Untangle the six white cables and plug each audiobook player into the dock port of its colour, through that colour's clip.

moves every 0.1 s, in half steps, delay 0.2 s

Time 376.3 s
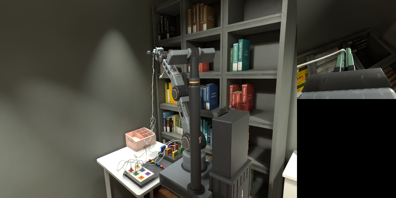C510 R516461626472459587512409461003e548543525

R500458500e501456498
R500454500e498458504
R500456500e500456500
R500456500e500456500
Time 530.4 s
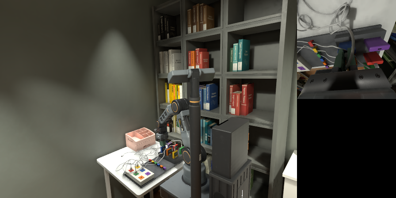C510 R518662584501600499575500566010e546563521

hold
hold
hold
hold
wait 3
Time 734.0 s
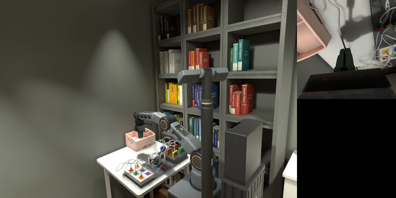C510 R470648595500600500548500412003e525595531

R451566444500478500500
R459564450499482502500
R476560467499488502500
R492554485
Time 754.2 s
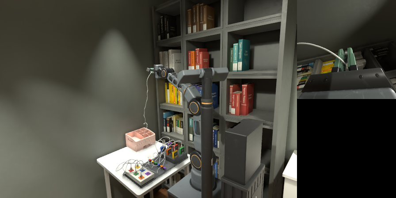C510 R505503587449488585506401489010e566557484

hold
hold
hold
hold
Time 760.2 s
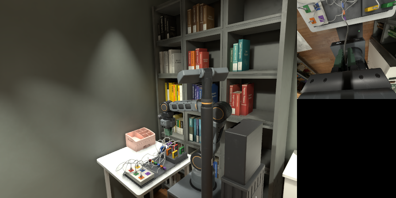C510 R524612521500600500576500565010e587560464

hold
hold
hold
hold
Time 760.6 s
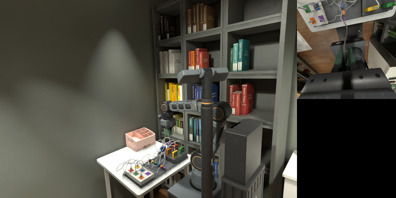C510 R524612521500600500576500565010e587560464

hold
hold
hold
hold
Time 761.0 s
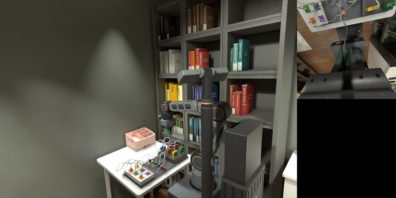C510 R524612521500600500576500565010e587560464

hold
hold
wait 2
R502494501
R515470509
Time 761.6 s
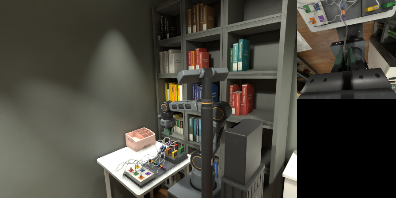C510 R524612521500600500576500565010e587560464

R529444518
R537432524
R539430525
R539428525
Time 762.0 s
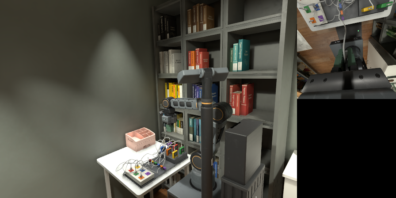C510 R528604523500600500576500565010e586561462

R540432523500502500500
R540444523
R542462524
R543492522
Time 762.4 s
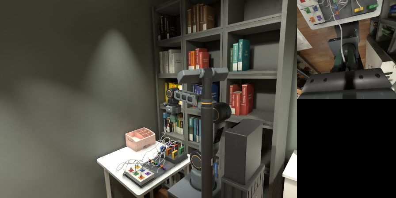C510 R536590528500600500576500565010e583560460

R542522519
R527548513
R512566508
R499576502
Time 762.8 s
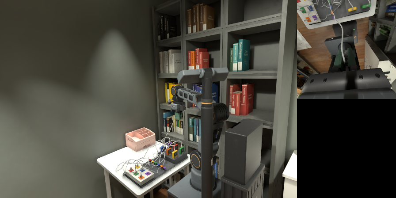C510 R545590533500600500576501564010e579560458

R493580501
R491582500
R491584500
R488582497
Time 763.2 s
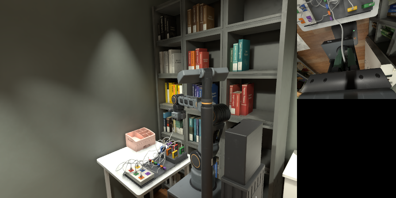C510 R545606533500600500576500564010e579561456

R485578495
R480574491
R477570487
R474566486
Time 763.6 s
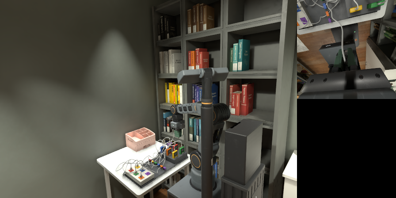C510 R542623533500600500576500564010e580561458

R474562486
R483538490
R494512495
hold
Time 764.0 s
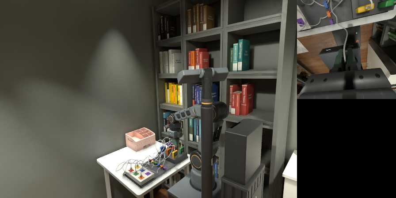C510 R537637530500600500576500564010e580560462

hold
hold
hold
R495504497
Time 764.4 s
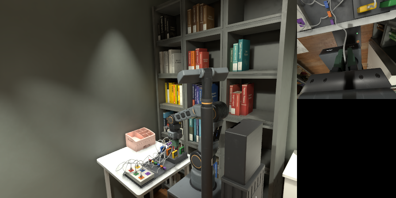C510 R536637529500600500576500564010e580559462

R472520480
R446538460
R429548449
R427548448498498499500
R423544453
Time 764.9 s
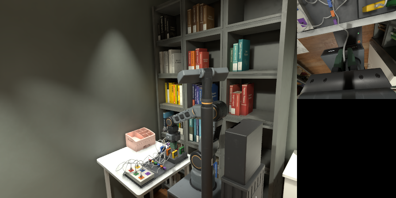C510 R529642524501600500577499564010e581559468

R418540458497500501500
R414536462
R410534467497500501500
R407530481498500499500
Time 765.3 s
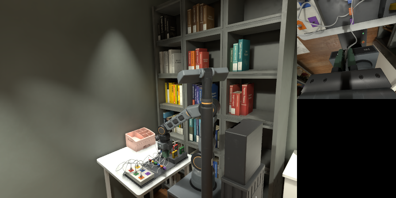C510 R515650515502600499576499565010e575557476

R409530497
R416538510
R431544516497500501500
R449544516
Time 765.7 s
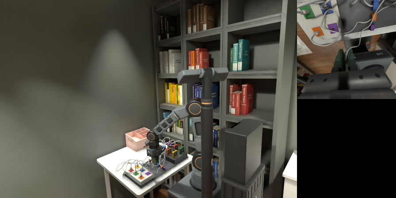C510 R494658511503600498576499565010e554558486

R466538511
R482524505
R492510503
hold
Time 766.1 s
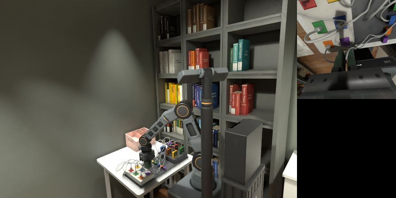C510 R485666513503600497576500565010e544561490

hold
R500500500
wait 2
R503508493494500508500
R509516486488500516500
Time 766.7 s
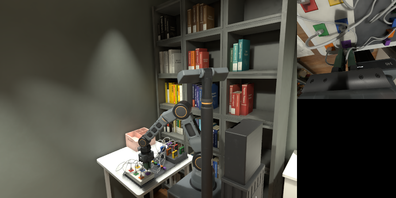C510 R484667514502600497576500565010e543562491

R509520485486500520500
R508518488489500519500
R503518493
R503516499497500505500
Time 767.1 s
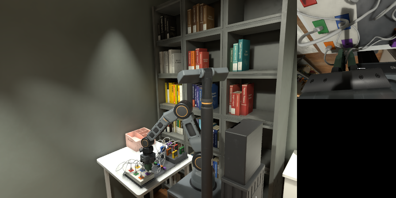C510 R485670511493599490576511565010e545561491

R498510504
R496504509
R495500511
R494500513
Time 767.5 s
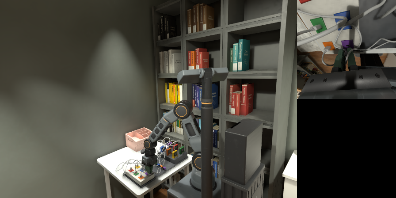C510 R486673511487598487575518564010e544562492

R494498513
R494500513
hold
hold
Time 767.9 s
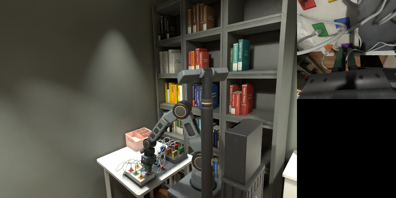C510 R485673513487598487575518564010e543562493

hold
R498502499
R498506499
hold
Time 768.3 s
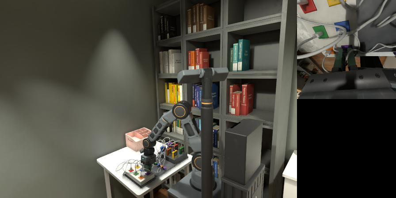C510 R484673514488598488575518564010e543562494

hold
R502504501
hold
hold
hold
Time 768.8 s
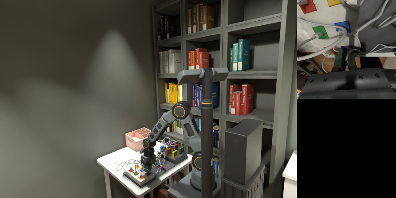C510 R484674514487598487575518564010e542563494

hold
R503504499
R503504497
R504504495
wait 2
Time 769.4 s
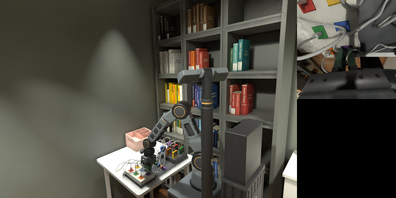C510 R484674514487598488575518564010e542563494

R503502497
R504502500
R503502503
R503502503500498496500
R501502503506500492500
R499502502511500485500
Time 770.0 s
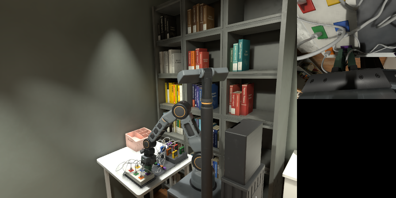C510 R484674514487598488575518564010e542563494

R497502501516500481500
R498502499515500483500
R497502501511500490500
hold
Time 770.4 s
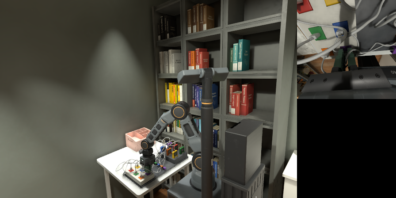C510 R484674514497600494576506565010e540563493

R499502502
hold
hold
hold
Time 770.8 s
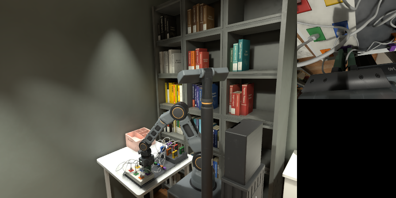C510 R484674514501600499576500565010e539564492

R497504501
R497504501500500500500
hold
R497504501
R499506502
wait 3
R499508502
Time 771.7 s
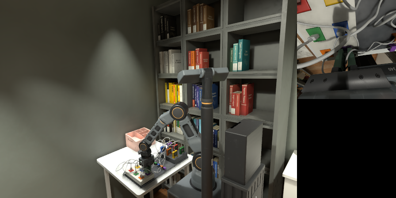C510 R484674514502600499576500565010e538564493

R500514500
R500518500
R500518500
hold
hold
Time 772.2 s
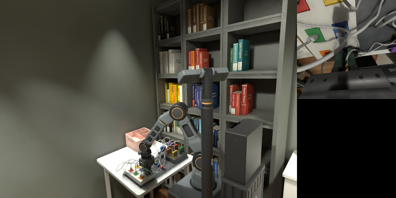C510 R484675514501600499576500565010e538564493

R500510500
R500506500
R500502500
R500498500
R500496500
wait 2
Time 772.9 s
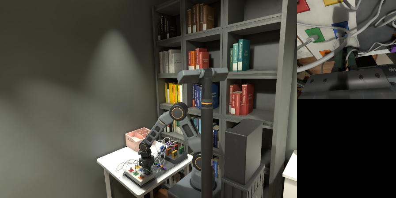C510 R484675514501600499576500565010e538564493

R500498500
R500498500500500500515
hold
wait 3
R500502500
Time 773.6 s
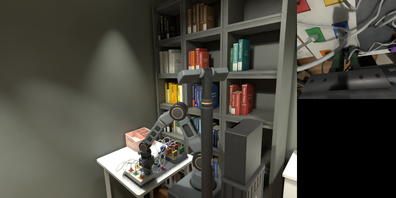C510 R484675514501600499576500565023e538564493

hold
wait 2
R500468500
R500436500
R500416500
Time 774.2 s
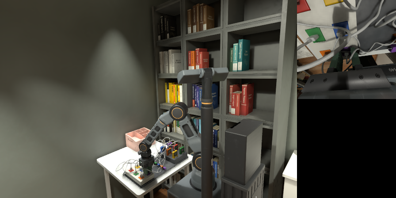C510 R484675514502600499576500565025e538564493

R502420501
R505424503
R514430504
R541446510500500500500
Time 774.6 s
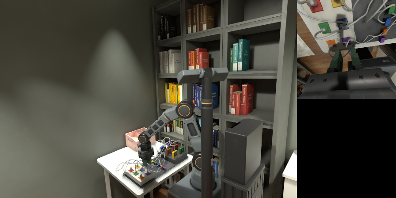C510 R484658514501600499576500565025e547560489

R569464519
R587476523
R593480523502500501500
R596482522
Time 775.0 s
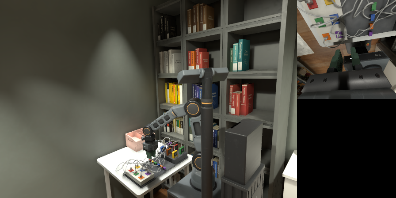C510 R494648517501600499576500565025e559557485

R589484522
R555490514
hold
hold
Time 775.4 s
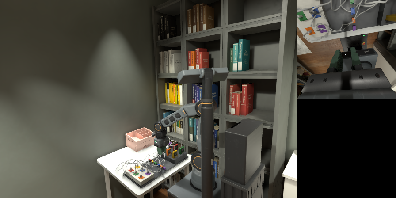C510 R513644521500600500576500565025e573557477

R500502500
hold
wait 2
R493530519500524500492
R485560537500548500500
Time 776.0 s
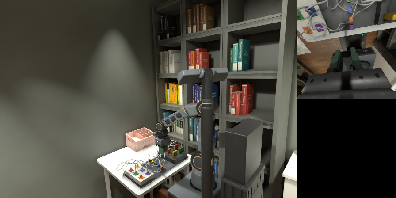C510 R514644522500600500576500565025e574557476

R483576545500556500500
R485570542502554501500
R490564540502552501500
R491562538502550501500
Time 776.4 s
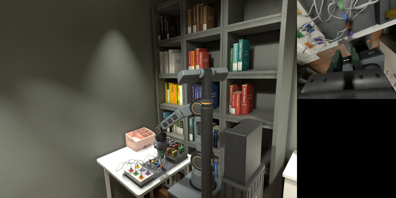C510 R511654528501600499590500544025e565557483

R493556534502546501500
R493546530500540500500
R497530521500524500500
R499514511
